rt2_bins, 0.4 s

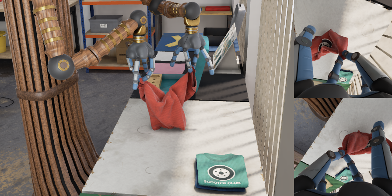R 444 -23 274, 0 -1 -100, 98 18 0, 0, tips 0 -4 178, 124 0 174, 0 15 176, -124 0 174. L 639 159 285, 0 0 -100, 28 96 0, 0, tips 0 10 182, 116 0 177, 0 -8 183, -115 0 177. Base. Camera 1160 -1630 911, -36 85 -39, 92 38 -3

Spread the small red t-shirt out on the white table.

0 127 126 138 128 128 128 255 128 128 128 128 128 128 128 128 128 128 128 128 130 128 137 128 128 128 255 128 128 128 128 128 128 128 128 128 128 128 128 128 128 128
